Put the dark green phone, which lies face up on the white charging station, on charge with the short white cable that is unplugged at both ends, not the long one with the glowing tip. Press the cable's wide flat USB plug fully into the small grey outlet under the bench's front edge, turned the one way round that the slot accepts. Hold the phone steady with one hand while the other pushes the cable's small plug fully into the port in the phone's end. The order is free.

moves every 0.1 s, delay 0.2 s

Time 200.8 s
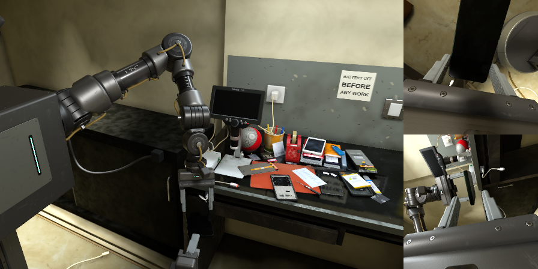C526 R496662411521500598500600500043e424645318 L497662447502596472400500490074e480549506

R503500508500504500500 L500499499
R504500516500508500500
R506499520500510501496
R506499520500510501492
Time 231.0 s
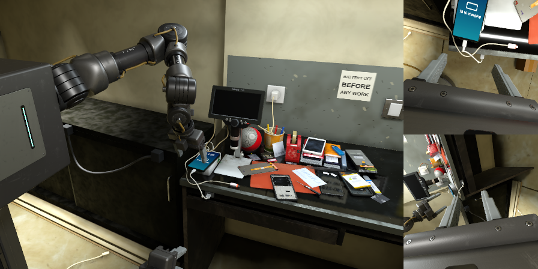C526 R487654389538541583482591463040e429601283 L493637486518593533588500452086e477542514

hold
hold
hold
hold
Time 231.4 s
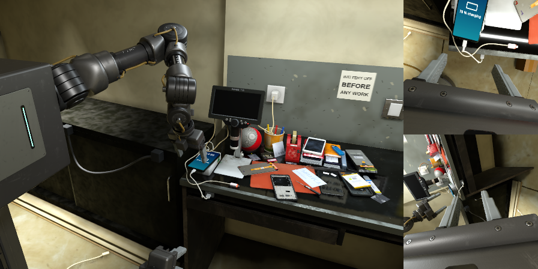C526 R487654389538541583482591463040e429601283 L493637486518593533588500452086e477542514

hold
hold
hold
hold
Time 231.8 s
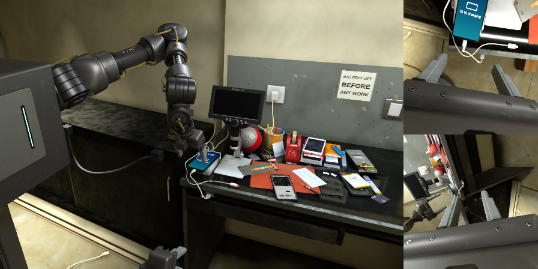C526 R487654389538541583482591463040e429601283 L493637486518593533588500452086e477542514

done
